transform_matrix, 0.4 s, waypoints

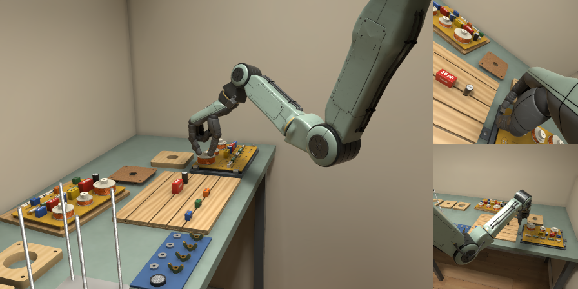R 603 -211 89, 1 0 -100, 100 5 1, 7, tips 19 38 149, 21 75 150, 8 52 89, -13 48 80. Camera 57 906 503, 39 -87 -30, -91 -41 -1
matrix: -0.047 0.999 0.010 0.603 0.999 0.047 -0.004 -0.211 -0.004 0.010 -1.000 0.089; gripper: 0.007; thumb: 0.019 0.038 0.149; index: 0.021 0.075 0.150; middle: 0.008 0.052 0.089; ring: -0.013 0.048 0.080

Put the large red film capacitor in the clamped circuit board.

matrix: -0.059 0.998 -0.003 0.618 0.998 0.059 0.001 -0.077 0.002 -0.003 -1.000 0.088
